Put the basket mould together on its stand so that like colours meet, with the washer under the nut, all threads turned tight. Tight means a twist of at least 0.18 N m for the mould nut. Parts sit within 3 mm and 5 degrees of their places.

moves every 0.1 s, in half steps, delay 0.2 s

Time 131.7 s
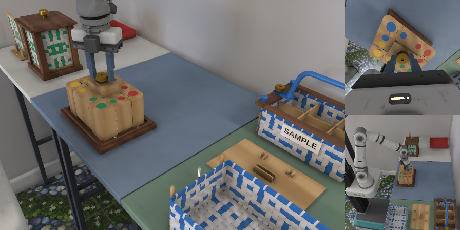C534 R455595429500600500600500494037e413484365

R500500500500456500500
R500500500500482500500
R500500500
hold
hold
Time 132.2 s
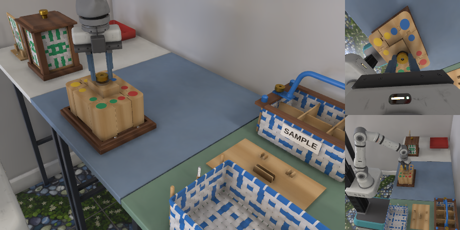C534 R455595429500600500596500528031e413484365

R500500500500514500500
R500500500500526500500
R500500500500522500500
hold
hold
R500500500500528500500
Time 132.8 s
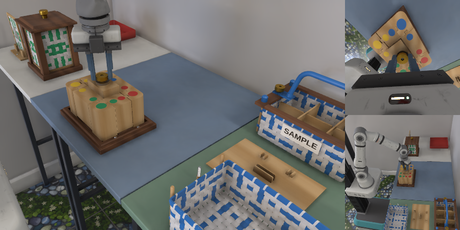C534 R455595429500600500599500516031e413484365

R500500500500554500500
R500500500500570500500
R500500500500566500500
R500500500500542500500
hold
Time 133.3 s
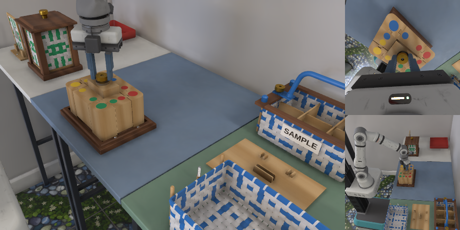C534 R455595429500600500598500479031e413484365

R500500500500502500500
hold
R500500500500498500510
R500500500500498500508
hold
hold
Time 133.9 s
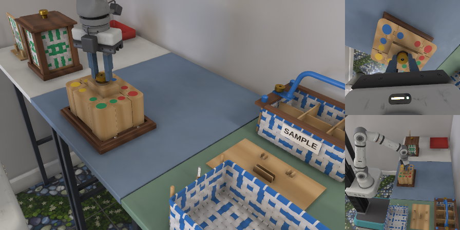C534 R456595429500600500594500467031e413484365

R500500500500492500500
R500500500500456500500
R498498499500418500500
R498498499500394500500
R498500499500390500500
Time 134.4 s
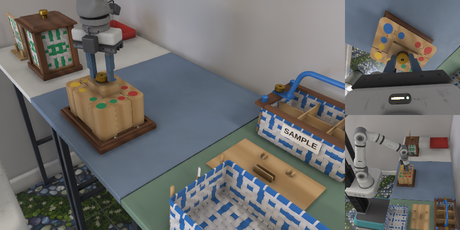C534 R456595429500600500599500487037e413484365

R500500500500388500500
R500500500499388502500
R500500500499388502500
R500500500500390500500
R501500498500390500500
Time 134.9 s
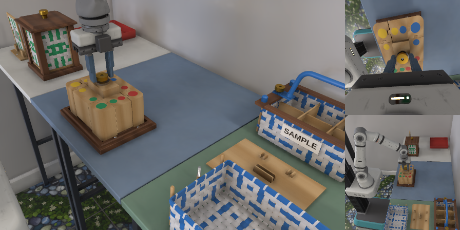C534 R455595429500600499567501575037e413484365

R499498497500388500500
R500500500500388500500
R500500500500390500500
R500500500500390500500
R501500498500388500500
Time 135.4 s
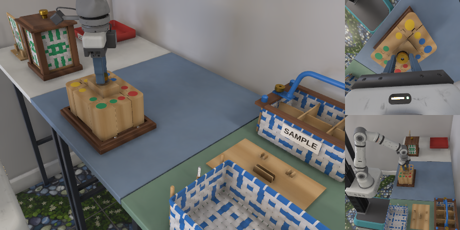C534 R455595429500600500475500597037e413484365

R501500498500388500500
R500500500500396500483
R500498500500432500500
hold
hold
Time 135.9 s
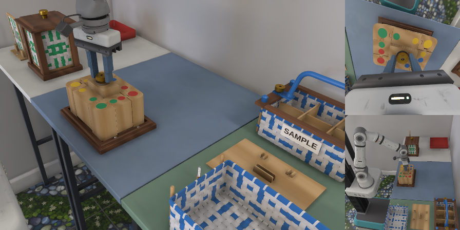C534 R455595429500600500407500537037e413484365

R500500500
hold
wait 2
R500500500500542500500
R500500500500586500500
R500500500500610500500
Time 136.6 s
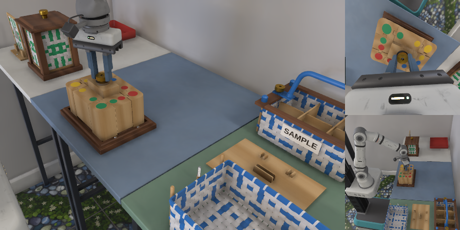C534 R455595429500600500406500535029e413484365

R500500500500614500500
R500500500500614500500
R500500500500614500500
R500500500500612500500
R500500500500612500500
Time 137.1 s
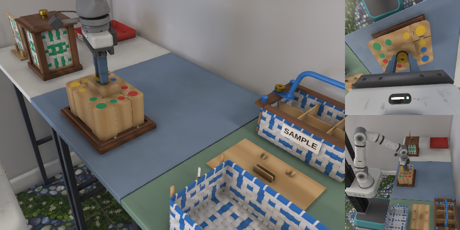C534 R455595429500600500473500596030e413484365

R500500500500612500500
R500500500500610500500
R499500502500600500500
R500500500500588500500
R500500500500580500500
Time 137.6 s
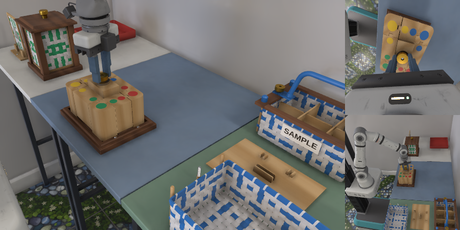C534 R455595429500600500564500577031e413484365

R500500500500574500500
R500500500500548500500
R500500500500520500500
hold
hold
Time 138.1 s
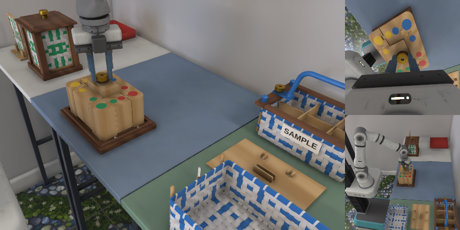C534 R455595429500600500595500530030e413484365

R500500500500512500500
R500500500500524500500
R500500500500520500500
R500498500500512500500
hold
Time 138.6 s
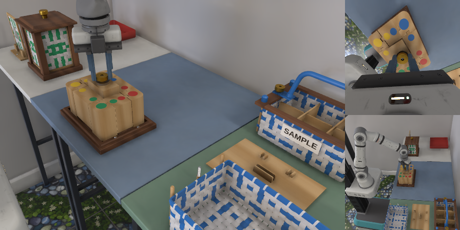C534 R455595429500600500598500521030e413484365

hold
hold
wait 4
R500498500500502500512
hold
hold
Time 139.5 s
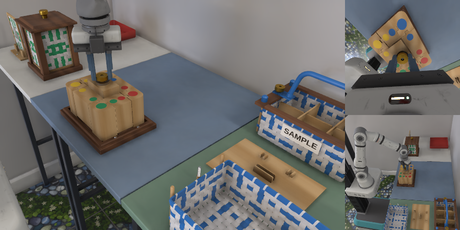C534 R455595429500600500598500518030e413484365

R500498500
R500484500500500500510
R500456500
R497434496507500495500
R492428489518500487500
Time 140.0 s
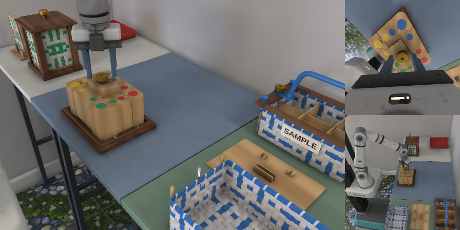C534 R455591429500600500598500518052e412484364

R488430484529500482500
R487430482532500479500
R490436485530500480500
R492450489523500483500
R497470494515500490500
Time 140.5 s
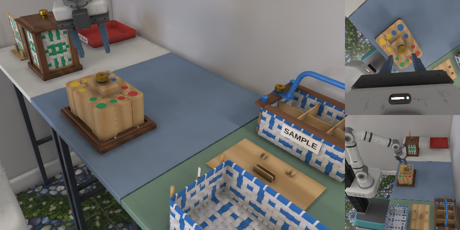C534 R453573426514596522597482516052e397481342

R499486497
hold
hold
hold
hold
hold
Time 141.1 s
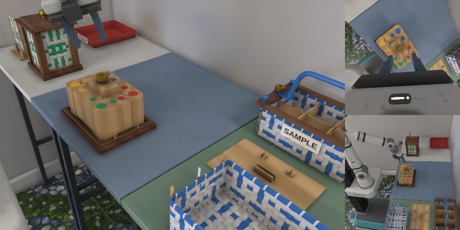C534 R453569425519594528596477515052e393481336

R500502500
hold
hold
hold
hold
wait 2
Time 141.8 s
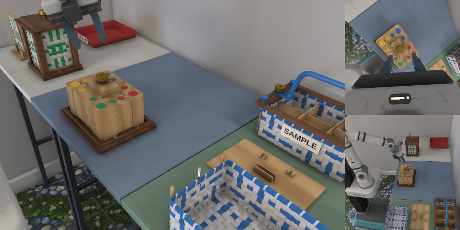C534 R453570425519594528596477515052e393481337

hold
hold
hold
hold
hold
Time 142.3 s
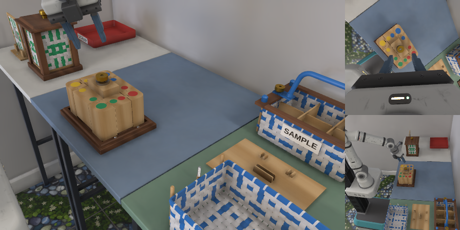C534 R453570425519594528596477515052e393481337

done
